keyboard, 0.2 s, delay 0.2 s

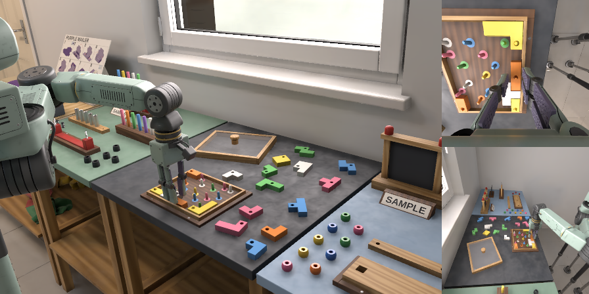R -156 546 981, 0 100 0, -70 0 -72, 27. Base. Camera 590, -3 40 92, 100 8 0

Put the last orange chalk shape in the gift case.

> d34 r2 s23 e1 z4
